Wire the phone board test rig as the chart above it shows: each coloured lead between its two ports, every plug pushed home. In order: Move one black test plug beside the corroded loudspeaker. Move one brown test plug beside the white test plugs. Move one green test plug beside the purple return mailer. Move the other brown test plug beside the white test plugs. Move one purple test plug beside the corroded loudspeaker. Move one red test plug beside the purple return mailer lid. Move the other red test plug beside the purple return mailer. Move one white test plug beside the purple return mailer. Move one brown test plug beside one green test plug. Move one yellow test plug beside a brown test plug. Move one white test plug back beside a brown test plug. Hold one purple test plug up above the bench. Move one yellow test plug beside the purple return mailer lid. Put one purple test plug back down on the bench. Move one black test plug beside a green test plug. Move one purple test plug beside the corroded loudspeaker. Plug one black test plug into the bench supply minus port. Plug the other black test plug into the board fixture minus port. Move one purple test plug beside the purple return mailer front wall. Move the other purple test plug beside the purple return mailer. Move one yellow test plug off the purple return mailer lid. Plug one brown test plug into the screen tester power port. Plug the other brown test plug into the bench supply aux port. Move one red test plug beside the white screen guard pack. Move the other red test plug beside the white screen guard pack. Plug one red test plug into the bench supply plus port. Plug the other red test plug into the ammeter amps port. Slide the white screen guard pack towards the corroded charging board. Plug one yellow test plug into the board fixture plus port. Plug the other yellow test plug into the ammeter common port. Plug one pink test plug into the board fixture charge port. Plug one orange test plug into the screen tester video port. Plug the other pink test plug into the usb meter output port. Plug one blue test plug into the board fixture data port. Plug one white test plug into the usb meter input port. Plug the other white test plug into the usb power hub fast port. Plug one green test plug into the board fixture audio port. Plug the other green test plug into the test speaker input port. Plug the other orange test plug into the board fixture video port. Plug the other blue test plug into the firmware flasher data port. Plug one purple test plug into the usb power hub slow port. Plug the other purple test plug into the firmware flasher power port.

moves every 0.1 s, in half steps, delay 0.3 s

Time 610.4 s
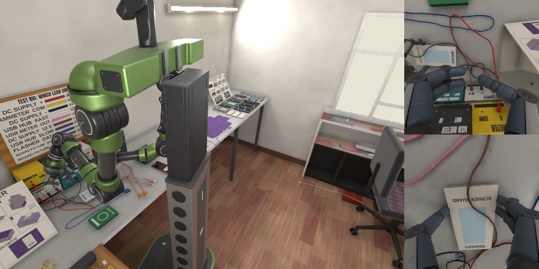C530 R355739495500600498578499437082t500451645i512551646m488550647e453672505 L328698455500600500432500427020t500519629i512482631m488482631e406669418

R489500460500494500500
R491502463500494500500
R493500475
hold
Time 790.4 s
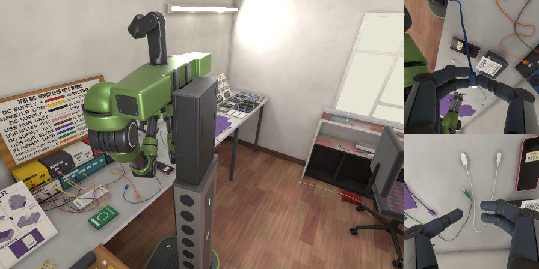C530 R456702592500600500444500417028t500477629i512522630m488522630e470686504 L425673534506599514403503524007t500515628i512490630m488492631e436668453

L487506490500496500500
L470516482498492502500
L443532471494486503500
L419546459489482505500
L399558451487476504500
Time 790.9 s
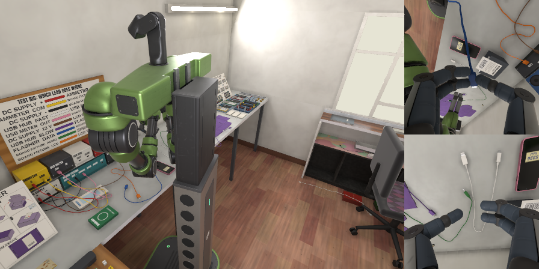C530 R456702592500600500444500417028t500477629i512522630m488522630e470686504 L425673534506599514403503524007t500515628i512490630m488492631e436668453

L386562445485474504500
L388562445485472504500
R502498498 L396558448487474504500
L417548457490480503500t500495498i500504498
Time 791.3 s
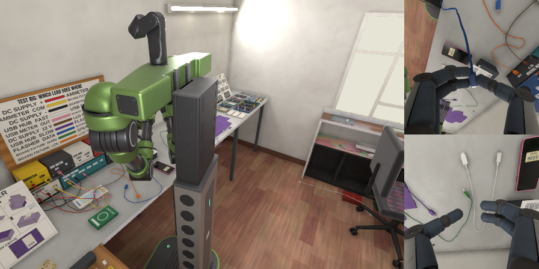C530 R456702592500600500444500417028t500477629i512522630m488522630e470686504 L413679529503600509401502515007t500515628i512490630m488492631e432671449

L440534468494486503500
L464518481496492501500
hold
hold
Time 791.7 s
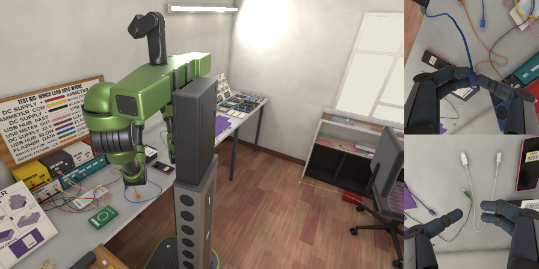C530 R456702592500600500444500417028t500477629i512522630m488522630e470686504 L398688521501600503400501501007t500515628i512490630m488492631e426674444

hold
hold
B504499500
B515496500
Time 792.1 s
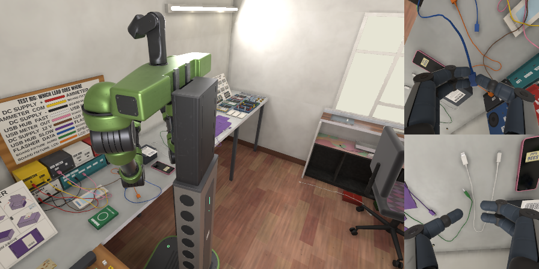C530 R456702592500600500444500417028t500477629i512522630m488522630e470686504 L391692519500600500400500496007t500515628i512490630m488491631e424674443

L500500498 B529493500
B539491500
B540491499
B533492499
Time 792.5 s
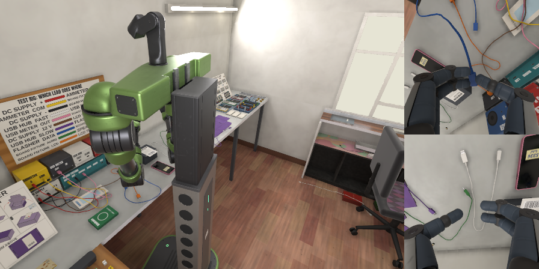C530 R454702594499600501444500417028t500477629i512522630m488522630e468686506 L389691520500600500400500496007t500515628i512490630m488491631e422674445

B519495500
hold
hold
hold
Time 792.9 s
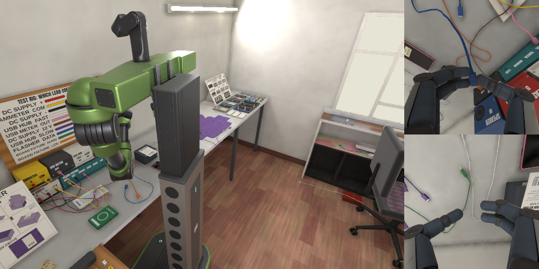C530 R438703604501600500444500417028t500477629i512522630m488522630e454686514 L373693530501600500400501497007t500515628i512490630m488491631e409674453

hold
hold
hold
hold
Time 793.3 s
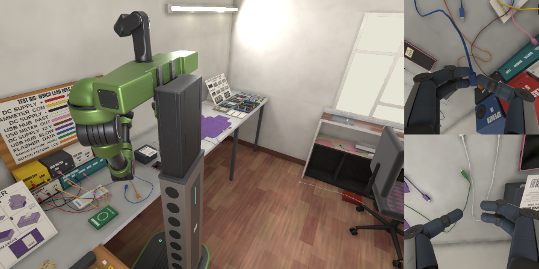C530 R441702602499600501444500417028t500477629i512522630m488522630e453686514 L377691528500600500400500497007t500515628i512490630m488491631e408674454

hold
hold
hold
hold
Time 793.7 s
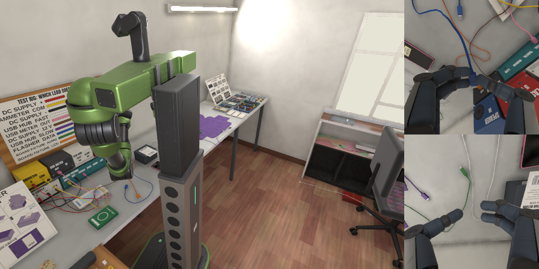C530 R439703603500600500444500417028t500477629i512522630m488522630e453686515 L374692530500600500400500497007t500515628i512490630m488491631e408674454

hold
L487512492500492500500
L474526485502480498500
L451550472504464499500
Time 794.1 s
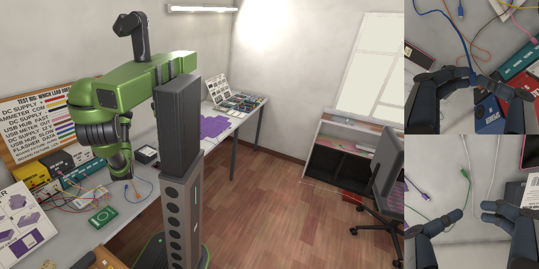C530 R439702603500600500444500417028t500477629i512522630m488522630e453686515 L375692529500600500400500497007t500515628i512490630m488491631e408674454

L430570463506450497500
L411588454508440497500
L399598451508432497500
L394604448508428497500
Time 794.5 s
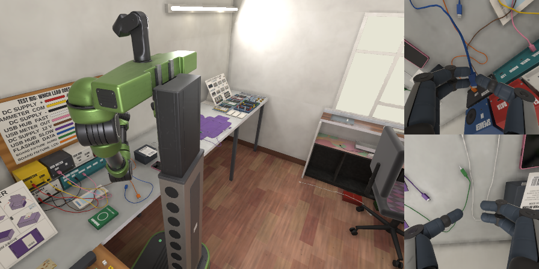C530 R439702603500600500444500417028t500477629i512522630m488522630e453686515 L370697527501600501401501484007t500515628i512490630m488491631e407675453

L394604448510426499500m500507497
L399600457508434501500t500494497i500505497m500507496
L407592468508444501500t500493497m500508496
L421576488506462501500t500493496i500506497
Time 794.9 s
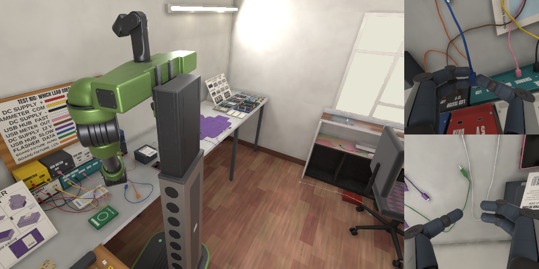C530 R439702603500600500444500417028t500477629i512522630m488522630e453686515 L356711521502600506411504454007t500515628i512490630m488491631e402676448

L435560506504478502500
L449546518502490502500
L461534519
L476520513
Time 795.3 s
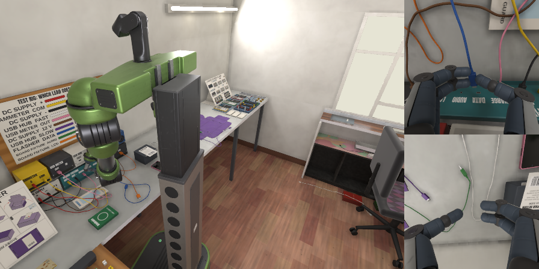C530 R439702603500600500444500417028t500477629i512522630m488522630e453686515 L339728516499599510433507426006t500514628i512490630m488492632e395675448

L487510506
L496502501t500496498i500503498m500506496
hold
hold
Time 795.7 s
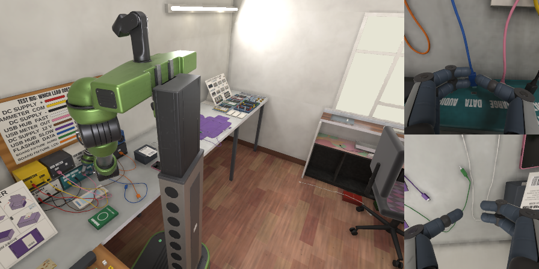C530 R439702603500600500444500417028t500477629i512522630m488522630e453686515 L332733519498599511435507425006t500514628i512490630m488492632e390671452

Lm500506497
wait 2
L498496498500508500500
L496494499498514502500
L492494501498520502500
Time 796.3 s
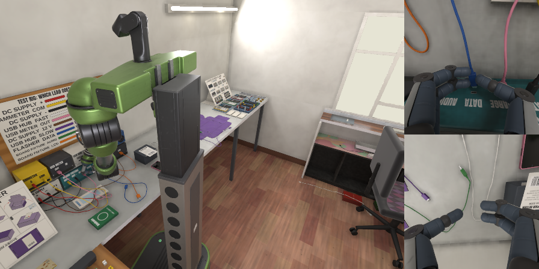C530 R439702603500600500444500417028t500477629i512522630m488522630e453686515 L332734519498599511435507425007t500515628i512490630m488492631e390671453

L492496501498520504500
L492498503500516502500
L494498503
L494498503
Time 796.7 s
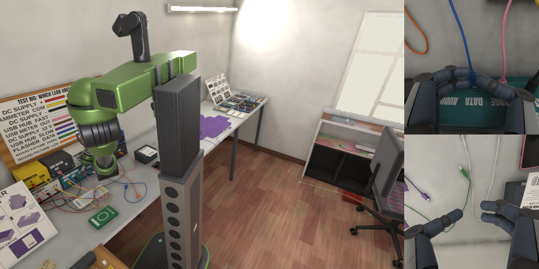C530 R439702603500600500444500417028t500477629i512522630m488522630e453686515 L331733519498599510430506429007t500515628i512490630m488492632e390671453

L492498503
hold
Lt500495498i500504498m500507496
L496498501t500494498i500505498
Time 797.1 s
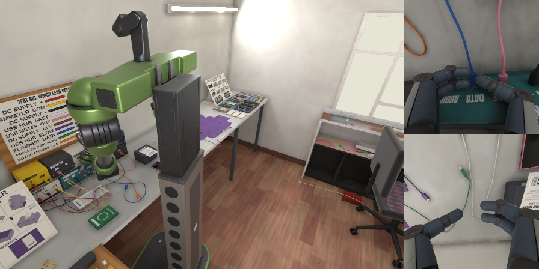C530 R439702603500600500444500417028t500477629i512522630m488522630e453686515 L330733520498600510426505433007t500515628i512490630m488492632e390671453

Lt500493496m500508495
Lt500493497i500506497
hold
hold
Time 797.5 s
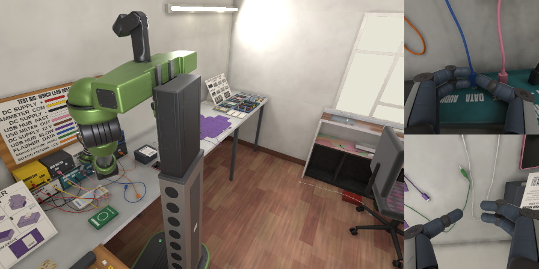C530 R439702603500600500444500417028t500477629i512522630m488522630e453686515 L330733520498600510425505434007t500514628i512490630m488492632e389670453

L496494501
hold
L496494501504500497500
L494494503509500493500
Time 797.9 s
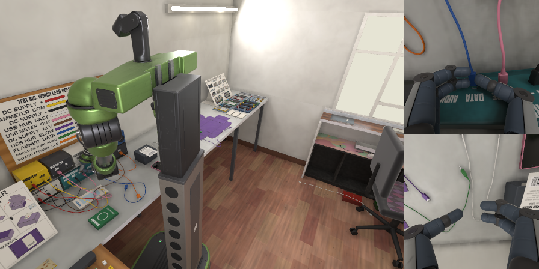C530 R439702603500600500444500417028t500477629i512522630m488522630e453686515 L330733520498600510425505434006t500513628i512490630m488491632e389670453

L492494503509500493500
L492494503504500497500
L491494505497500506500
L489496507490500513500
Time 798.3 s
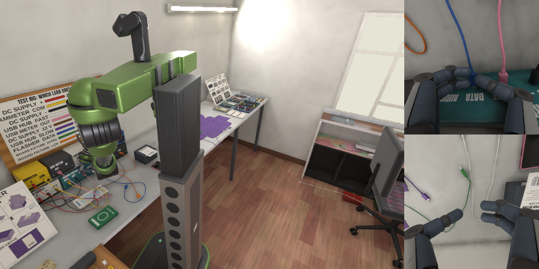C530 R439702603500600500444500417028t500477629i512522630m488522630e453686515 L330733520500599511425508434006t500513628i512490630m488491632e389670453

L487496508493500511500
L485494510499500504500
L482494512
L478494511
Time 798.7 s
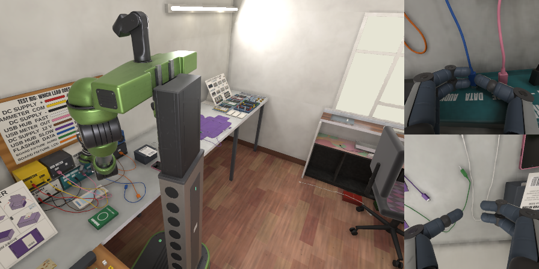C530 R439702603500600500444500417028t500477629i512522630m488522630e453686515 L330733520501599512425508434006t500513628i512490630m488491632e389670453

hold
hold
hold
hold
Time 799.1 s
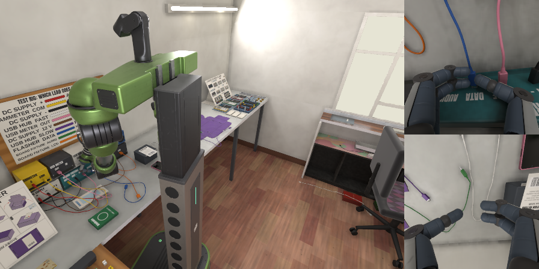C530 R440702603500600500444500417028t500477629i512522630m488522630e453686515 L329733520499600509425505434006t500513628i512489631m488491632e389669454

L487494508
L491496505
hold
hold
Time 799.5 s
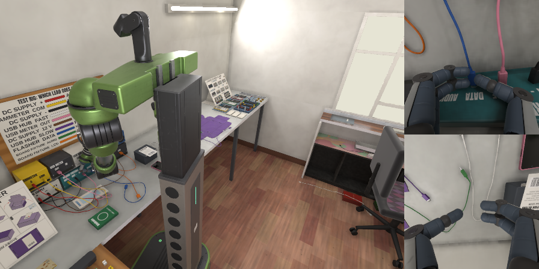C530 R440702603499600500444500417028t500477629i512522630m488522630e453686515 L329733520498600510425505434006t500513628i512488631m488491632e388669454

L491496505
hold
hold
hold
